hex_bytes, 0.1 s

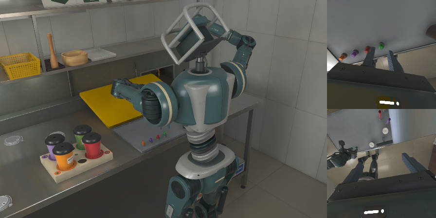R 183 467 1682, 0 100 0, 79 0 61, 110. L -10 829 1506, 0 100 0, 99 0 16, 36. Base. Camera 902, -1 43 90, 100 2 0

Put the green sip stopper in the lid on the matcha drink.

800800800800800800000804802872800800800ABE800800800
